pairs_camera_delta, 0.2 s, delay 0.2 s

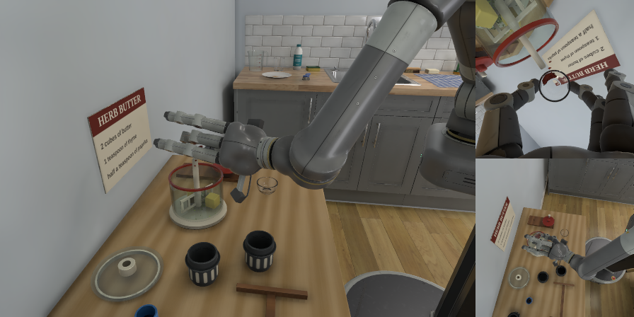R -83 -30 664, -77 -11 64, -59 -29 -76, 52, tips 0 -39 176, 30 99 175, 0 36 178, -30 94 177. Base. Camera 468, 0 -89 -45

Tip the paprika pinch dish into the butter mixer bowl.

position x=+5 y=+6 z=-2 rotation rx=+12.5 ry=-11.0 rz=+2.9 grip=-15 thumb thumb_x=+0 thumb_y=+17 thumb_z=-4 index index_x=+0 index_y=+0 index_z=+0 middle middle_x=+0 middle_y=-25 middle_z=-7 ring ring_x=+0 ring_y=+0 ring_z=+0
